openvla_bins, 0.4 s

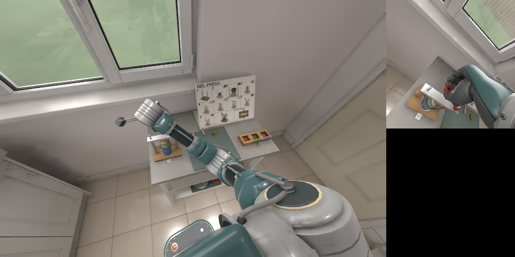R -182 -5 644, 2 61 79, -30 -75 58, 11, tips 17 33 124, 24 60 125, 6 58 125, -10 43 56, -22 42 51. Base. Head -26 51. Camera 736, 0 -63 -78

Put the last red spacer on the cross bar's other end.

104 140 122 128 131 133 0 128 128 128 128 128 128 128 128 128 128 128 128 128 128 128 128 128 128 128 128
